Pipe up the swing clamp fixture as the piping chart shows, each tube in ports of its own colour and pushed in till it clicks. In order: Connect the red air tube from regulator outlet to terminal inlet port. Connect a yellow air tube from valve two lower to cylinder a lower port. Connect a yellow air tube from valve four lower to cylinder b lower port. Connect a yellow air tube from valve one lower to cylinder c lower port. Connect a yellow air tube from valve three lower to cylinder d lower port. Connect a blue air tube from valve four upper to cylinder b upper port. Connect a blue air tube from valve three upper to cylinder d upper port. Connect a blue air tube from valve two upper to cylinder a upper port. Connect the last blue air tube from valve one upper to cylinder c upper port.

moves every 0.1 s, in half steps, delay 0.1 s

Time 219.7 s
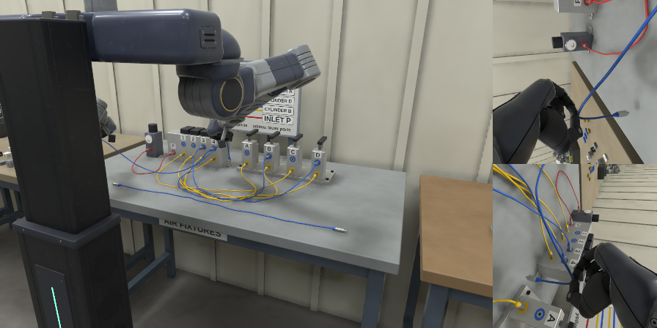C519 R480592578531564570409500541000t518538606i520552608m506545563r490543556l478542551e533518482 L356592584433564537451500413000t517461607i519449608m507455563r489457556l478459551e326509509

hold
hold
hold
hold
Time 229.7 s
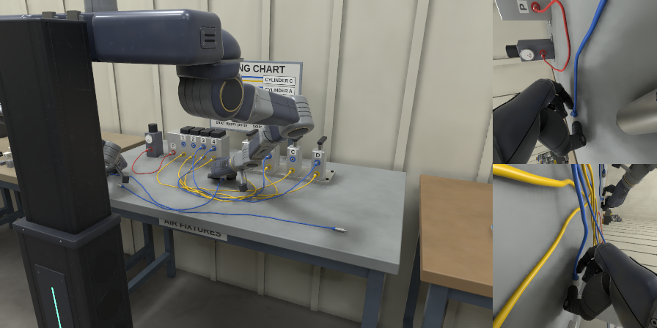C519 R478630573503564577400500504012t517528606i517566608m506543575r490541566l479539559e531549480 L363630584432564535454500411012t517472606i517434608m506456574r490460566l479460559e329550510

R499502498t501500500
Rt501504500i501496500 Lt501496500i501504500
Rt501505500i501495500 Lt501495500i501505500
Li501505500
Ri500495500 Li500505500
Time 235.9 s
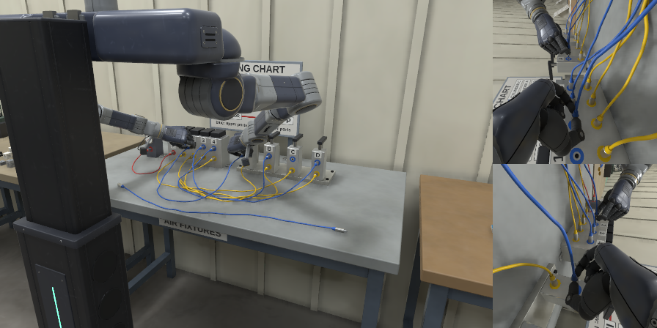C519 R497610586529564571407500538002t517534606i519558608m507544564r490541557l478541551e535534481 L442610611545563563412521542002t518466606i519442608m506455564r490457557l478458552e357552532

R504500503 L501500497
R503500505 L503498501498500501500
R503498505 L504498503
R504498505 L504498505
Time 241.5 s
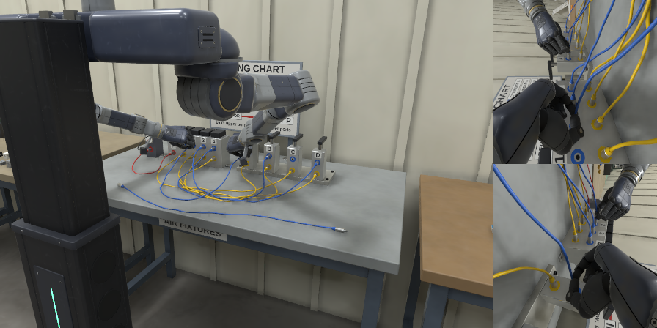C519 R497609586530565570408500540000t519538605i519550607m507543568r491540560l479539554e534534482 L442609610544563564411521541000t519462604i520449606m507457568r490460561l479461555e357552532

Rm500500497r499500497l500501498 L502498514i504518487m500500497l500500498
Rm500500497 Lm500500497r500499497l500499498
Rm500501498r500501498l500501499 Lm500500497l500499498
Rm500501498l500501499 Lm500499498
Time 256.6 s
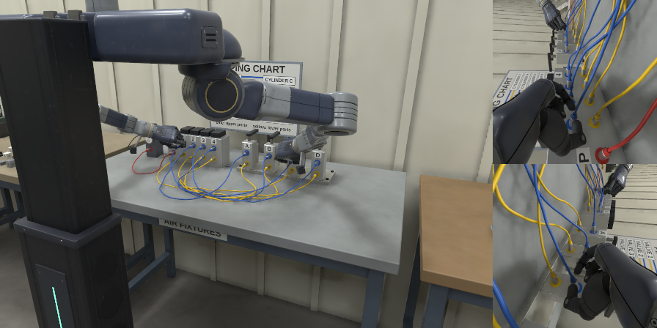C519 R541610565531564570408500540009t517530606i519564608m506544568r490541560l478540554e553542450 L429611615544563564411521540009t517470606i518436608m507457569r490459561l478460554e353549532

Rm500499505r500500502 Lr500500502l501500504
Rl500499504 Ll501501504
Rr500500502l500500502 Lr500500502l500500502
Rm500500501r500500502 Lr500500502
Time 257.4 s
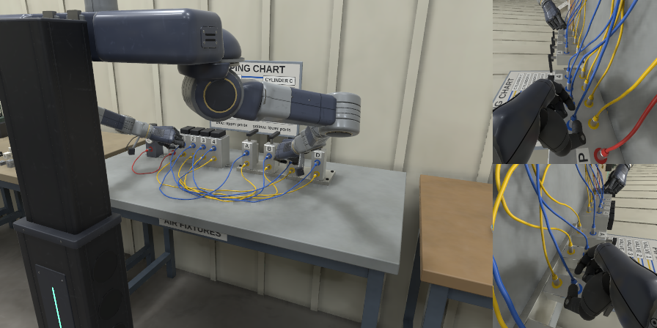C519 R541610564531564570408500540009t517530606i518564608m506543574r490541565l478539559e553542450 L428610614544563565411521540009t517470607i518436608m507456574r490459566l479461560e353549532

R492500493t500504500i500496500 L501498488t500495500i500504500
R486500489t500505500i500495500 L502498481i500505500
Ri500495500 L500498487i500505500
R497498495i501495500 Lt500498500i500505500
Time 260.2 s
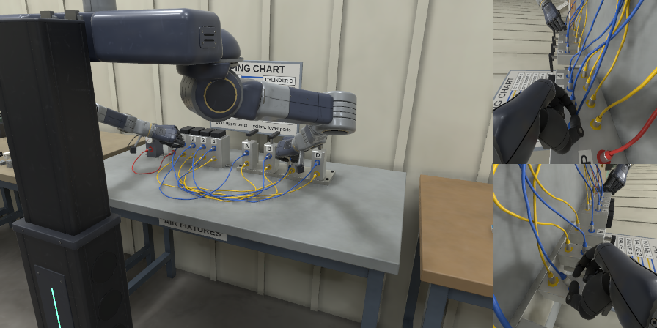C519 R541609567531564570409500540005t517532606i519561608m506543572r490540563l479539557e552542453 L430610615544563564411521540000t519461605i519450607m507455563r490458556l478459551e355549533

R498500492r500500502
R497504488i500500499
R498508486i500499500r500500502l500500501
hold
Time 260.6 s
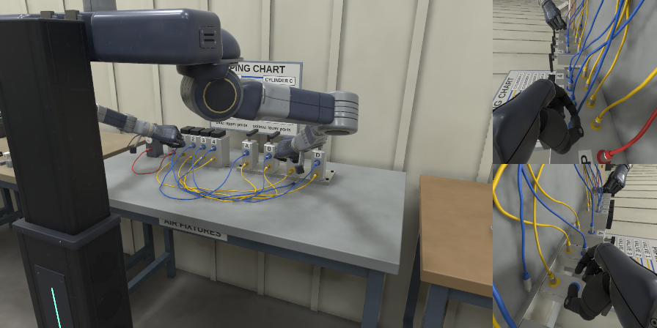C519 R541609565531564570408500540009t517530606i518565608m507543575r490540565l478539559e553542451 L430610615544563564411521540000t519461605i519450607m507455563r490457556l478459551e355549533

R501502497
R500502500
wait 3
R501502502
R502504504
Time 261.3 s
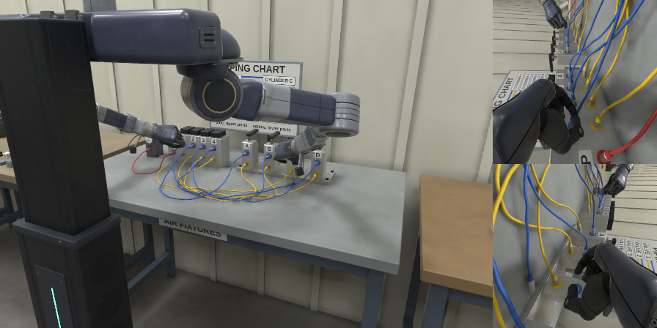C519 R541610564531564570408500540009t517530606i518564608m507543575r490540566l478539560e553542450 L430610615544563564411521540000t519461605i519450607m507455563r490457556l478459551e355549533

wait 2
Ri500501500
Rt500498500i500502500 L504496513t502483490i504515489m500500501r500500501l500500501
L502496510t500494498i501503496m500502504r500500503l501501503
R501500497 L501496506t499506500i499489500m500503507r500501506l501502507
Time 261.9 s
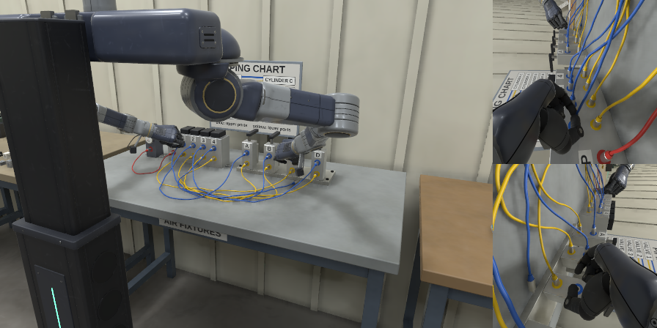C519 R541610564531564570408500540011t517529606i518565608m507543575r490540566l478539560e552543451 L430610615544563564411521540000t519461605i519450607m507455563r490457557l478459552e355549533

R500498496 L500494500t499510502i498485501m499501506r500502505
R498490492 L498486492t499513504i498484502m499500504r500501503
R496482487 L490480485t498512504i499492501m500499505r500500502l500500502
R492478479500502500500 L480470476t499505500i500498500r500500502
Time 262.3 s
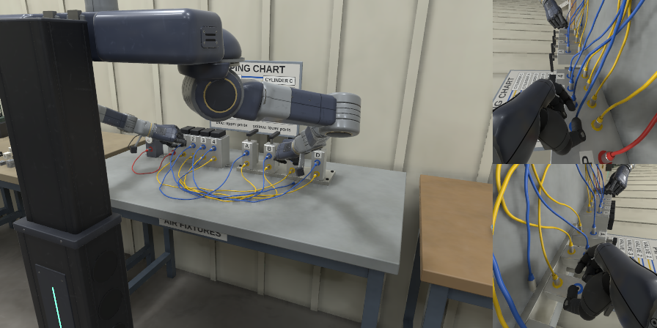C519 R541610564531564570409500540012t517528606i518566608m507543575r490540566l478539560e554541449 L430608615543563565411521540011t518472607i518433607m506457570r490459562l479461558e352548532

R489478472500504500500 L471462467t500500499i500501500m500499503r500500502l500500501
R485484468500508500500 L460456462t500497499
R481494465500512500500 L449456458i500501500r500501501
R478506464500516500500 L441458455r500501501
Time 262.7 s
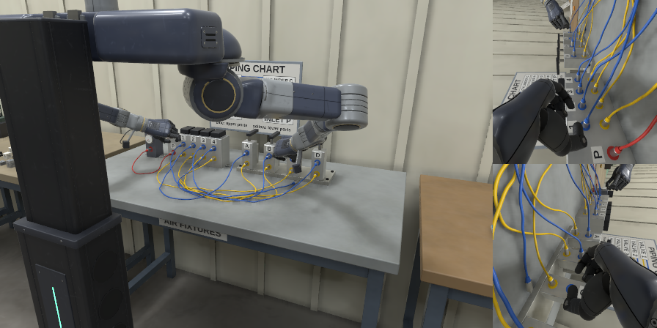C519 R538606558534564569410500545012t517528606i518566608m507543575r490540566l478539560e556535444 L423600608543563565410521539013t517473607i518433608m506456574r490459565l478461559e340541525

R476516463500518500500 L438460454
R473522462500518500500 L442464457r500500501
R471524463500518500500t500504500i500496500 L449470462r500500501e467470467
R468528466500520500500t501505499i501495498m500500499r500500499l501500499e498504510 L463478473e477476475
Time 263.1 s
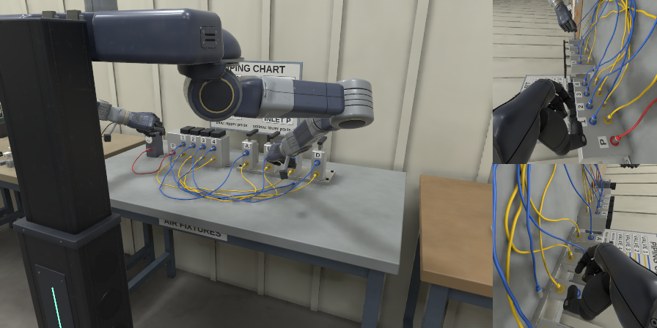C519 R533610550543564564417500556012t517528606i518566608m507543575r490540566l478539560e556535441 L409592599543563565410521539012t517472607i518434608m506456574r490459566l478461559e328534515

R466532470500522500500t500503500i500497500r499500500l501500500e495512518 L478486482
R467532473500520500500t501504498i501495497r500500499l500500499e493518519 L489492492
R472528478499516498500t501511495i502489494m500500497r500500497l500500498e493520517
R479522483500512500500t500499500i500498500m500500501r500500501l500500501
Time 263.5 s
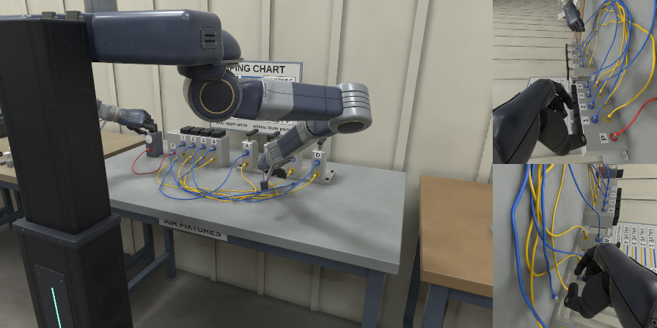C519 R526616544552564556427500568003t518534605i519560606m507543574r490540565l479539559e555539444 L405589596543563565411521540012t517472607i518434608m506456574r490460566l478461559e326532513

R486514489500508500500t499496502i499505503l500500501
R493506494r500500502
R496500497
hold
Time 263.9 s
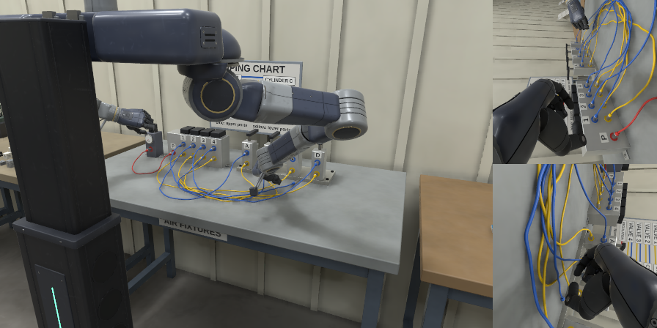C519 R524619542555564554430500572005t517532606i518562607m507543575r490540566l478539559e554541445 L405589596543563565411521540012t517472607i518434608m506456574r490460566l478461559e326532513

R501498497
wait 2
L501500497
R500496496
hold
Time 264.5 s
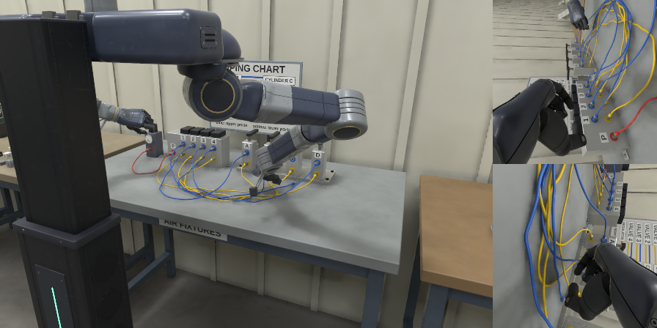C519 R524619542555564554430500571006t517532606i518562608m507543575r490540566l478539559e555541445 L405590596543563565411521540012t517472607i518434608m506456574r490460566l478461559e327533513

L501498497
hold
hold
R499506498
R499516498
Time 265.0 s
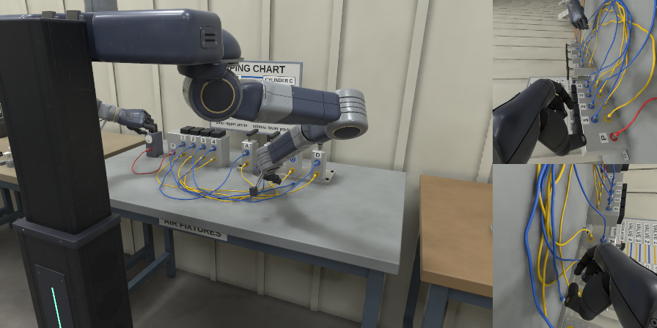C519 R524619542555564554430500571006t517532606i518562608m507543575r490540566l478539559e555541445 L405590596543563565411521540012t517472607i518434608m506456574r490460566l478461559e327533513

R500524500
R500530500501502502500
R499528498
R499522498
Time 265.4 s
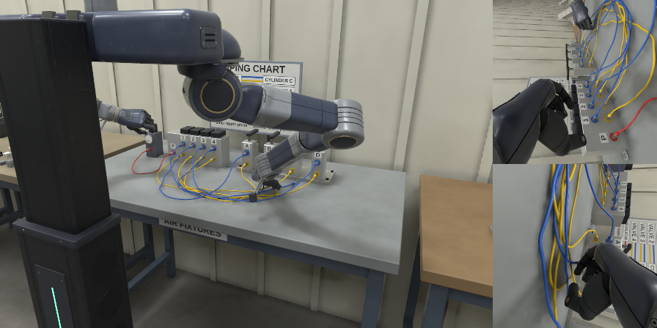C519 R524626542555564553431500572006t517532606i518562608m507543575r490540566l478539559e553548444 L405590596543563565411521540012t517472607i518434608m506456574r490460566l478461559e327533513

R499516498
R501510497
R501504497
Ri500499500
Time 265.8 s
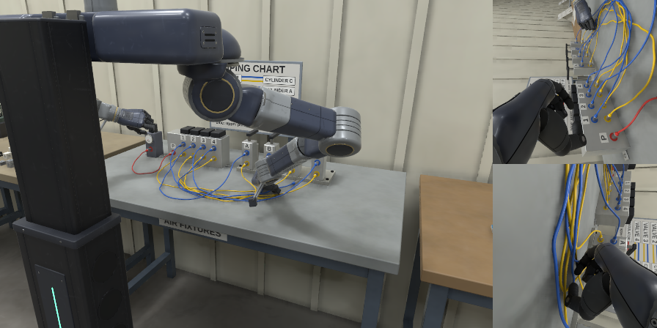C519 R524628542555564553431500572006t517532606i518562608m507543575r490540566l478539559e552551443 L405590596543563565411521540012t517472607i518434608m506456574r490460566l478461559e327533513

hold
Rt500504500i500496500
Rt500505500i500495500
Ri500495500
Ri500495500
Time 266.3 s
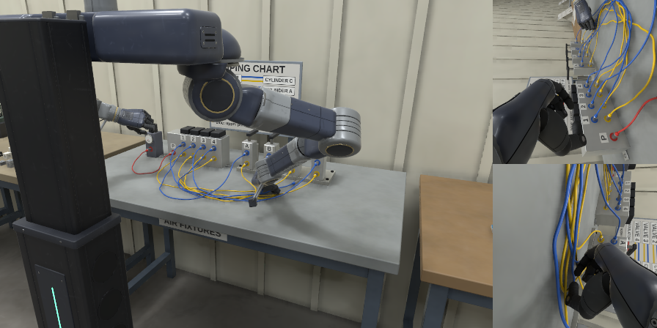C519 R523628542555564553431499572000t517536606i518558608m507543575r490540566l478539559e552551443 L405590596543563565411521540012t517472607i518434608m506456574r490460566l478461559e327533513

Ri500495500
Rt500501500i501495499
Rt500502500i501495499
Rt500503500i501495499
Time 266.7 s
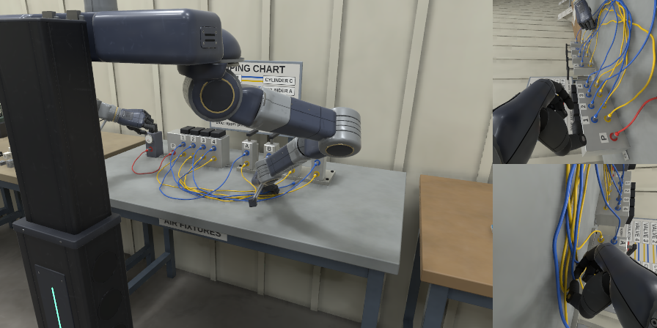C519 R523628542555564553431500572000t517537606i519553608m507543575r490540566l478539559e552551443 L405590596543563565411521540012t517472607i518434608m506456574r490460566l478461559e327533513

Rt500504500
Rt500505500i501495498
Rt500503498i500496497m500500499
Rt501506496i501492495m500500497r500500497l501500498
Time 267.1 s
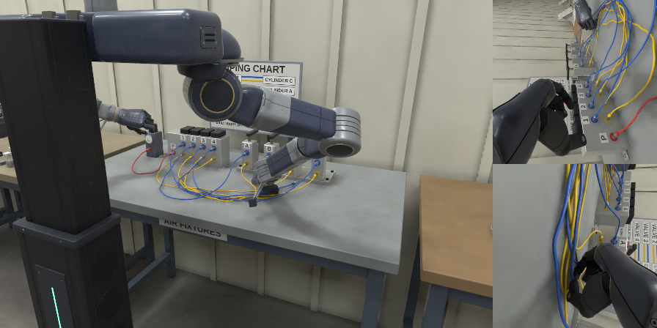C519 R523628542555564553431500572000t517538608i519553610m507543575r490540566l478539559e552551443 L405590596543563565411521540012t517472607i518434608m506456574r490460566l478461559e327533513

Rt501510493i502489492
Rm500500497r500500497l501501497
Rm500500497r500500497
R501494497m500500497r500500497l501500498
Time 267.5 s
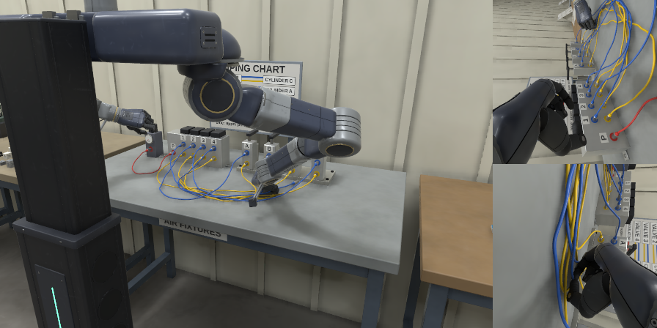C519 R523628542555564553431500572000t518538606i520552609m507543571r490540563l479540557e552551443 L405590596543563565411521540012t517472607i518434608m506456574r490460566l478461559e327533513

R501488497m500500497r500500497l500500498
R500482496m500500497r500500497l500500498
R500474496m500500497l500500498
R501468497m500500497r500501497l500501498
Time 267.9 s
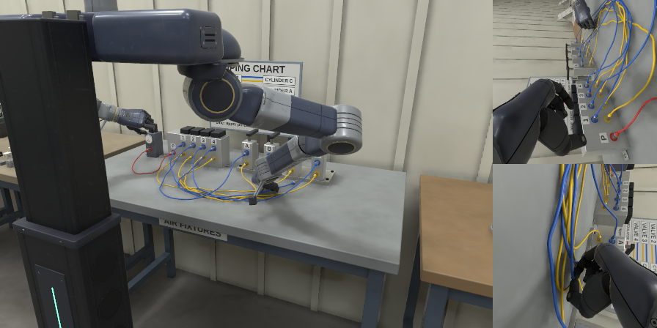C519 R523625542555564553431500572000t518538606i520552609m507543567r490540559l479540554e553547443 L405590596543563565411521540012t517472607i518434608m506456574r490460566l478461559e327533513

R501466497m500500497l500501498e507460514
R500470496m500501498e506462513
R501478497r500501499l500501499e503476507
R501488497m500501499l500501499e502488504
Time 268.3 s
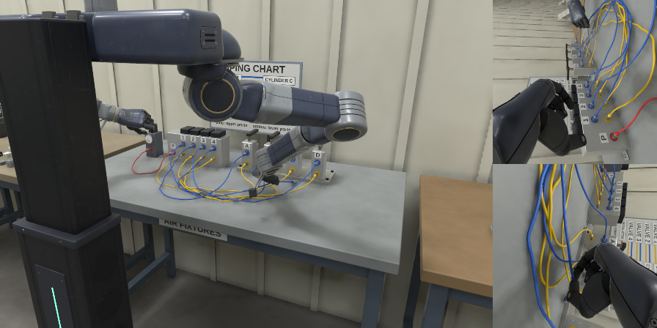C519 R523619541555564553431499572000t518538606i520552609m507544564r490541557l478541552e555540445 L405590596543563565411521540012t517472607i518434608m506456574r490460566l478461559e327533513

Rr499501499e500500500
Rr499501499
Rr499502499
hold
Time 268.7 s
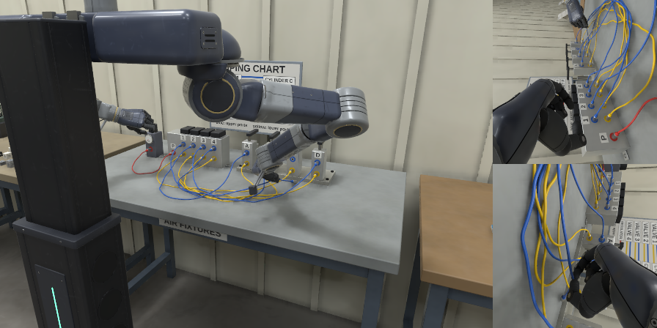C519 R524618541555564553431500572000t518538606i520552609m507545563r490542556l478542551e555540445 L405590596543563565411521540012t517472607i518434608m506456574r490460566l478461559e326533513

Rr500501500
R501494497
R501488497500502500500
R503478496
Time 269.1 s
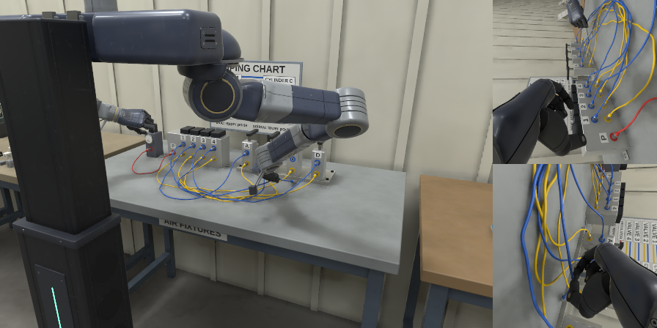C519 R524617541555564553431500572000t518538606i520552609m507545563r490543556l478542551e555539445 L405590596543563565411521540012t517472607i518434608m506456574r490460566l478461559e326533513

R503470496500502500500
R506460495499504498500
R506452493499504498500
R507446492500506500500
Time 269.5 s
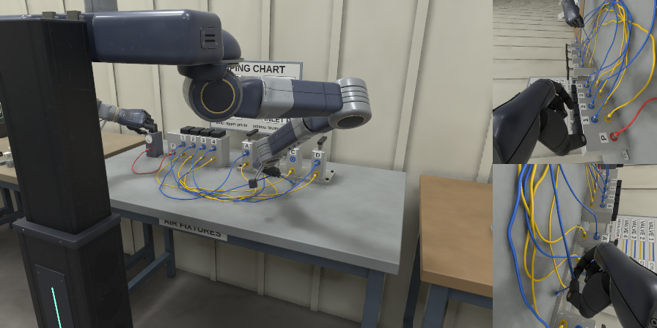C519 R525610541557564552432500574000t518538606i520552609m507545563r490543556l478542551e556530446 L405590596543563565411521540012t517472607i518434608m506456574r490460566l478461559e326533513

R508442489500508500500
R509440487500510500500e498434501
R511440486500512500500e496434500
R514444482500514500500e494442496
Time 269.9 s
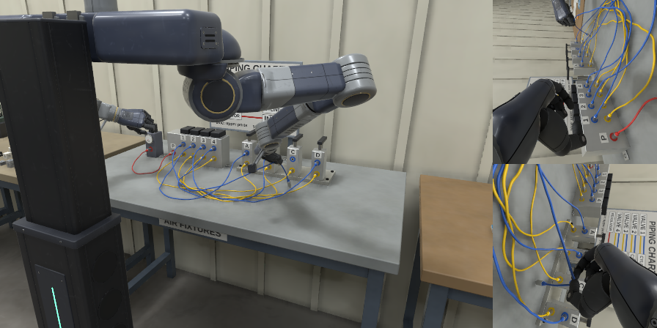C519 R527597538560564548437500578000t518538606i520552609m507545563r490543556l478542551e556517445 L405590596543563565411521540012t517472607i518434608m506456574r490460566l478461559e326533513

R515452475500516500500
R517460465500520500500e499474480
R520468459500524500500e503494474
R524478453500526500500e502500477
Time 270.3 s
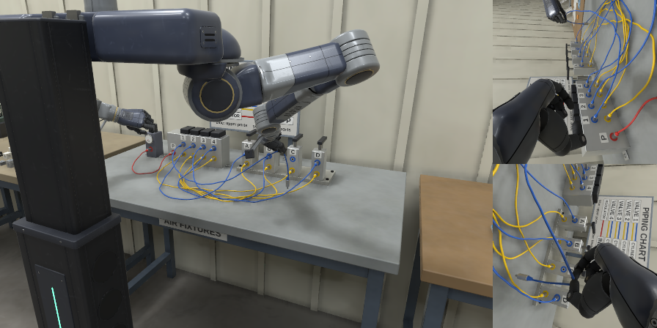C519 R530587532565565539449500586000t518538606i520552609m507545563r490543556l478542551e556511440 L405590596543563564411521540012t517472607i518434608m506456574r490460566l478461559e327533513

R524484449499528498500
R523492447499530498500
R523500445500532500500
R520504448500530500500
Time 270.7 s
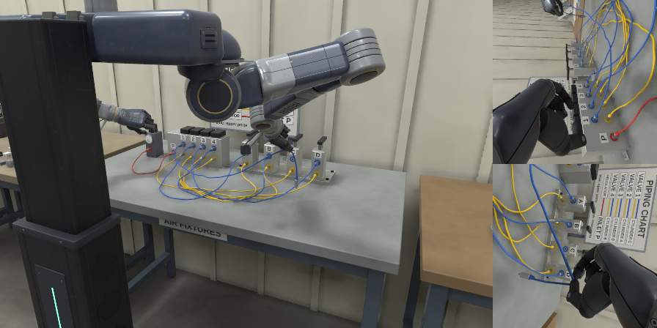C519 R536585521572565524468500595000t518538606i520552608m507545563r490543556l478542551e556511436 L405590596543563565411521540012t517472607i518434608m506456574r490460566l478461559e327533513

R517506456499526498500
R511508464499520498500
R509506472500514500500
R506504480500510500500
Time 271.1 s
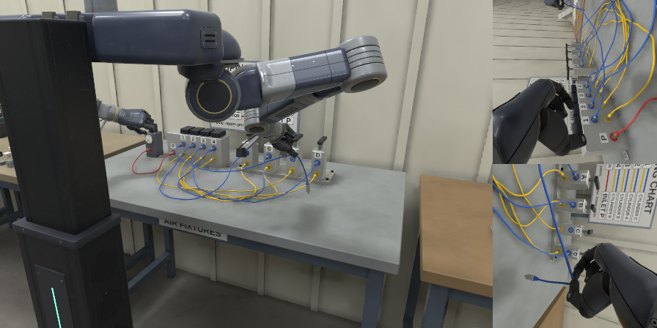C519 R539586512576564511485500599000t518538606i520552608m507545563r490543556l478542551e557514435 L405590596543563565411521540012t517472607i518434608m506456574r490460566l478461559e327533513

R503504488500508500500
R501502493
hold
hold
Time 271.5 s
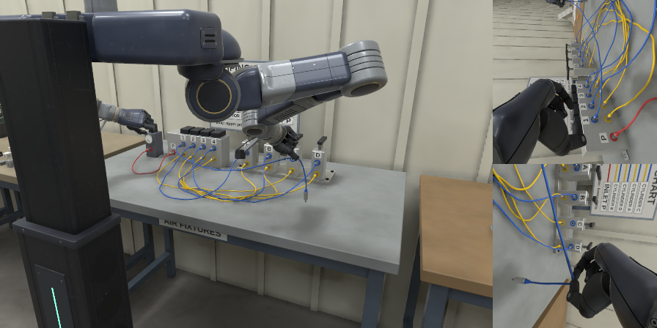C519 R540587509576565508490500599000t518538606i520552608m507545563r490543556l478542551e557516435 L405590596543563565411521540012t517472607i518434608m506456574r490460566l478461559e327533513

hold
hold
hold
hold
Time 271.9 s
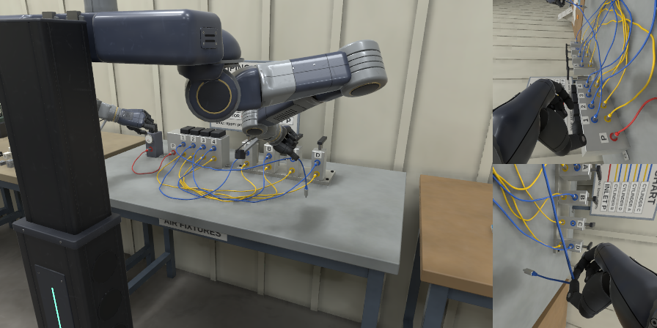C519 R540587509576565507490500599000t518538606i520552608m507545563r490543556l478542551e557516435 L405590596543563565411521540012t517472607i518434608m506456574r490460566l478461559e327533513

hold
hold
hold
hold
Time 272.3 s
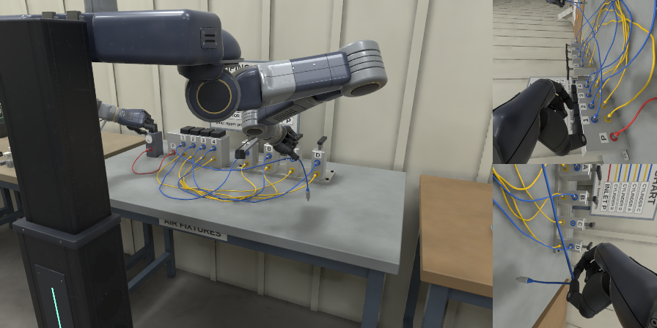C519 R540587509576564507490500599000t518538606i520552608m507545563r490543556l478542551e557516435 L405590596543563565411521540012t517472607i518434608m506456574r490460566l478461559e327533513

hold
hold
hold
hold
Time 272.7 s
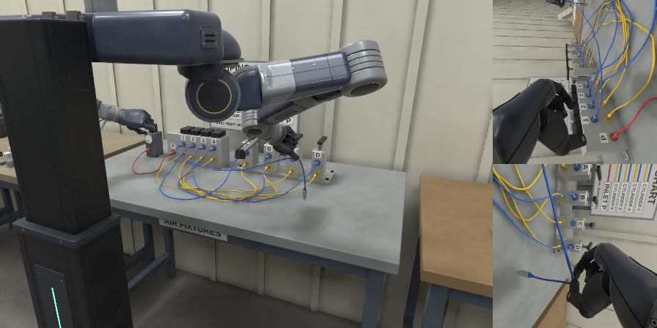C519 R540587509576564507490500599000t518538606i520552608m507545563r490543556l478542551e557516435 L405590596543563565411521540012t517472607i518434608m506456574r490460566l478461559e327533513

hold
hold
hold
hold
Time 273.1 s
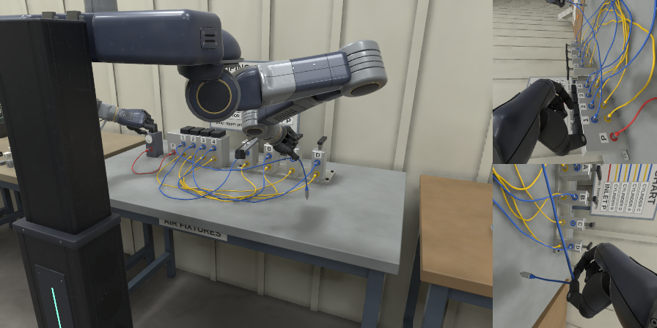C519 R540587509576565507490500599000t518538606i520552608m507545563r490543556l478542551e557516435 L405590596543563565411521540012t517472607i518434608m506456574r490460566l478461559e327533513

hold
hold
hold
hold
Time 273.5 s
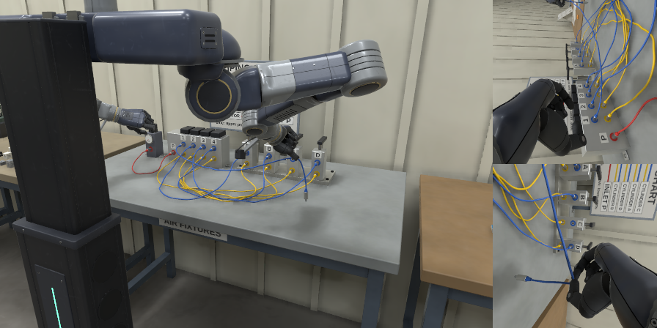C519 R540587509576565507490500599000t518538606i520552608m507545563r490543556l478542551e557516435 L405590596543563565411521540012t517472607i518434608m506456574r490460566l478461559e327533513

hold
hold
hold
hold
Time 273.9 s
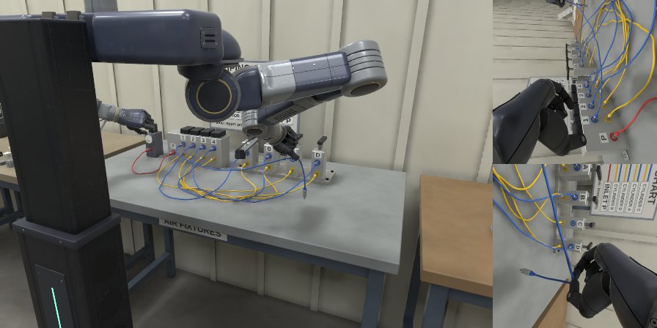C519 R540587509576565507490500599000t518538606i520552608m507545563r490543556l478542551e557516435 L405590596543563565411521540012t517472607i518434608m506456574r490460566l478461559e327533513

hold
hold
hold
hold
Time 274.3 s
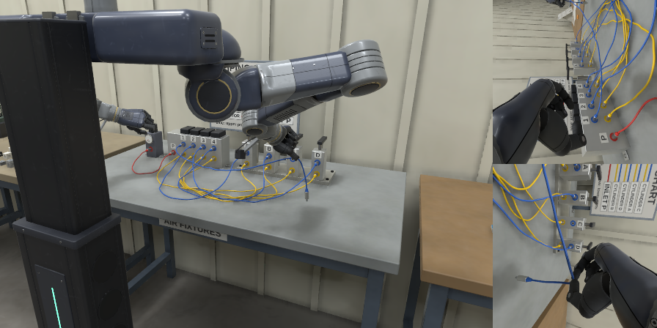C519 R540587509576565507490500599000t518538606i520552608m507545563r490543556l478542551e557516435 L405590596543563565411521540012t517472607i518434608m506456574r490460566l478461559e327533513

hold
hold
hold
hold
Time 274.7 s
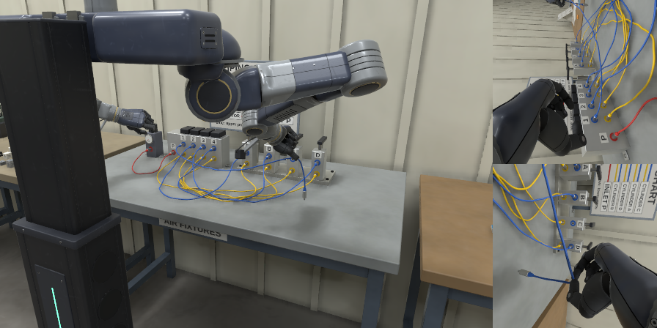C519 R540587509576565507490500599000t518538606i520552608m507545563r490543556l478542551e557516435 L405590596543563565411521540012t517472607i518434608m506456574r490460566l478461559e327533513

hold
hold
hold
hold
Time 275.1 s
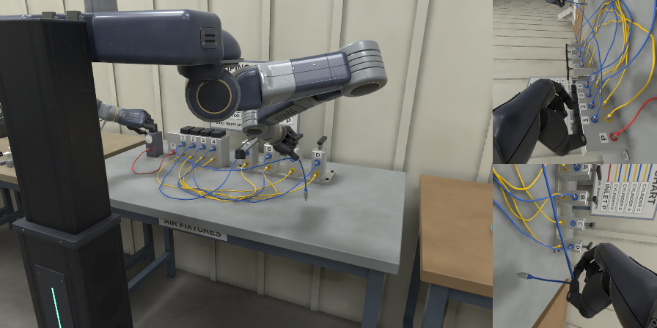C519 R540587509576565507490500599000t518538606i520552608m507545563r490543556l478542551e557516435 L405590596543563565411521540012t517472607i518434608m506456574r490460566l478461559e327533513

hold
hold
hold
hold
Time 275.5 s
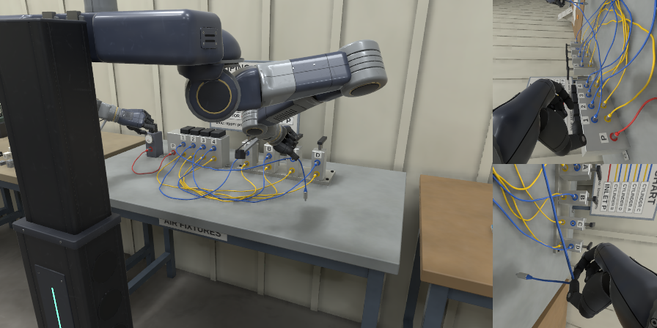C519 R540587509576565507490500599000t518538606i520552608m507545563r490543556l478542551e557516435 L405590596543563565411521540012t517472607i518434608m506456574r490460566l478461559e327533513

hold
hold
hold
hold
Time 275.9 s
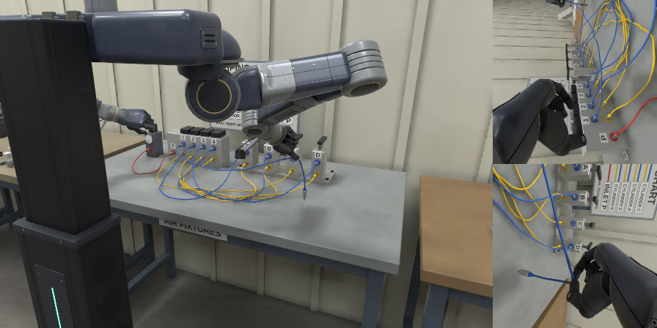C519 R540587509576565507490500599000t518538606i520552608m507545563r490543556l478542551e557516435 L405590596543563565411521540012t517472607i518434608m506456574r490460566l478461559e327533513

R499506498
R498514496e500508509
R496524497e502514513
R495532498
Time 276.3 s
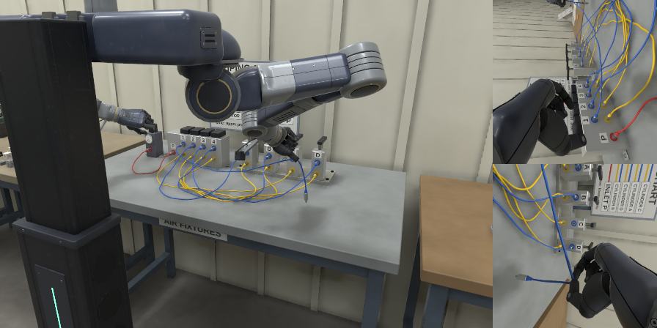C519 R539589509576564508490501599000t518538606i520552608m507545563r490543556l478542551e557517437 L405590596543563565411521540012t517472607i518434608m506456574r490460566l478461559e327533513

R494538496502500499500
R491538495
R482536495
R474532497
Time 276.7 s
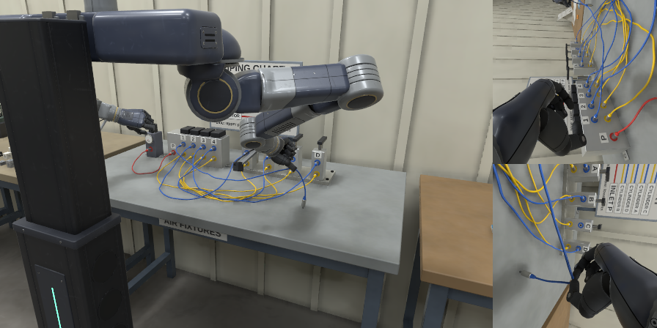C519 R537597509576564508490500599000t518538606i520552608m507545563r490543556l478542551e557526440 L405590596543563565411521540012t517472607i518434608m506456574r490460566l478461559e327533513

R467530496
R462530494e490536536
R462530494
R462530494
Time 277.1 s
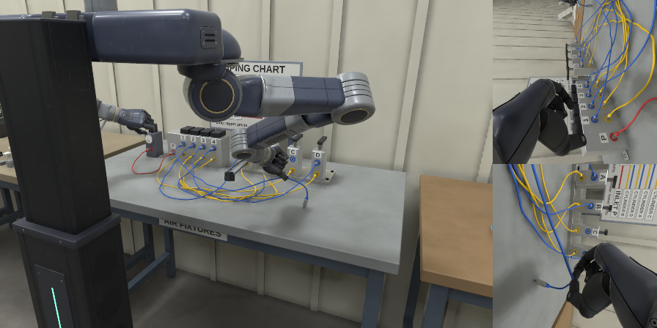C519 R530604509576564508489500599000t518538606i520552608m507545563r490543556l478542551e555535447 L405590596543563565411521540012t517472607i518434608m506456574r490460566l478461559e327532513

R462532494
R464532495
R464534495
R466536494
